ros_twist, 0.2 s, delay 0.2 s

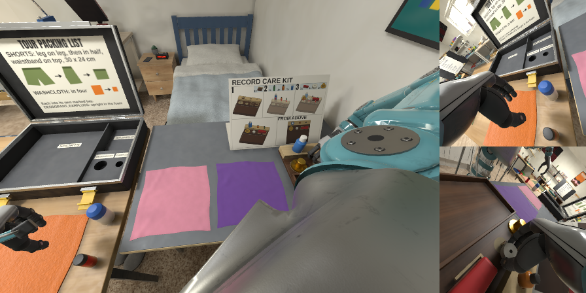R 116 -632 33, 0 0 -100, 51 86 0, 31, tips 15 23 124, 21 70 125, 4 70 125. L 479 161 166, 0 -1 -100, -100 0 0, 40, tips 15 -19 124, 21 -74 125, 4 -74 125. Base. Head -46 49. Camera 131 -56 560, 46 -47 -75, -72 -70 0

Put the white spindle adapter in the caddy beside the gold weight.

right_twist: {linear: {x: -0.016, y: 0.020, z: 0.044}, angular: {x: 0.00, y: 0.00, z: 0.00}}
right_gripper: {position: 0.017}
right_thumb: {thumb_x: 0.000, thumb_y: 0.000, thumb_z: 0.000}
right_index: {index_x: 0.000, index_y: 0.000, index_z: 0.000}
right_middle: {middle_x: 0.000, middle_y: 0.000, middle_z: 0.000}
left_twist: {linear: {x: 0.000, y: 0.000, z: 0.000}, angular: {x: 0.00, y: 0.00, z: 0.00}}
left_gripper: {position: 0.040}
left_thumb: {thumb_x: 0.000, thumb_y: 0.000, thumb_z: 0.000}
left_index: {index_x: 0.000, index_y: 0.000, index_z: 0.000}
left_middle: {middle_x: 0.000, middle_y: 0.000, middle_z: 0.000}
cmd_vel: {linear: {x: 0.000, y: 0.000}, angular: {z: 0.00}}
head: {pan: 0.00, tilt: 0.00}
